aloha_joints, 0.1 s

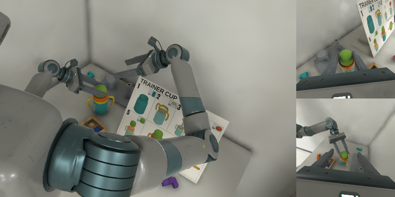R joints 47 32 -32 93 90 -78 137, 670 -98 305, 12 81 -57, 99 -15 -1, 98. L joints 22 0 -8 94 44 -78 134, 685 4 139, 41 -71 -57, -86 -50 0, 55. Torso joints 920. Base. Camera -168 -324 986, 72 9 -69, 23 -97 12
[0.385, -0.002, -0.139, 1.645, 0.765, -1.353, 2.341, 0.43, 0.812, 0.553, -0.551, 1.630, 1.575, -1.356, 2.397, 0.76, 0.920, 0.000, 0.000, 0.000]

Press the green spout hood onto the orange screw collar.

[0.378, -0.001, -0.139, 1.631, 0.768, -1.339, 2.326, 0.35, 0.812, 0.553, -0.551, 1.629, 1.575, -1.356, 2.396, 0.76, 0.920, 0.000, 0.000, 0.000]
